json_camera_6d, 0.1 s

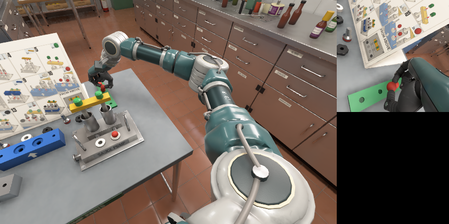R -282 -107 672, -1 67 74, -97 -19 16, 8, tips 18 30 107, 18 62 108, 6 43 68, -10 40 60, -21 39 55. Base. Head -47 49. Camera 1348, 0 -66 -75
{"arm": {"position": [-0.282, -0.107, 0.672], "rotation": [-0.248, 0.715, -0.654, -0.969, -0.190, 0.159], "gripper": 0.008, "thumb": [0.018, 0.030, 0.107], "index": [0.018, 0.062, 0.108], "middle": [0.006, 0.043, 0.068], "ring": [-0.010, 0.040, 0.060], "little": [-0.021, 0.039, 0.055]}, "base": [0.000, 0.000, 0.000], "head": [-0.815, 0.847]}

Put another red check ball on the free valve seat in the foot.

{"arm": {"position": [-0.282, -0.144, 0.627], "rotation": [-0.247, 0.714, -0.655, -0.969, -0.189, 0.160], "gripper": 0.000, "thumb": [0.017, 0.033, 0.105], "index": [0.019, 0.057, 0.105], "middle": [0.006, 0.043, 0.065], "ring": [-0.010, 0.041, 0.058], "little": [-0.021, 0.040, 0.053]}, "base": [0.000, 0.000, 0.000], "head": [-0.815, 0.847]}
